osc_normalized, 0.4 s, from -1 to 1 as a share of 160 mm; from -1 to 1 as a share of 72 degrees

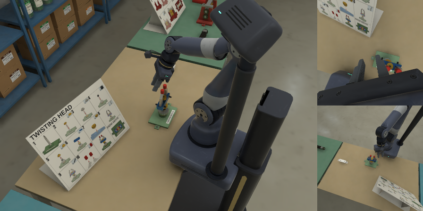R 329 2 277, 28 25 -93, 65 -76 -1, 29. Base. Camera -175 802 1152, 35 -59 -73, -85 -52 0

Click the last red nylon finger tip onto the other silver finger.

done
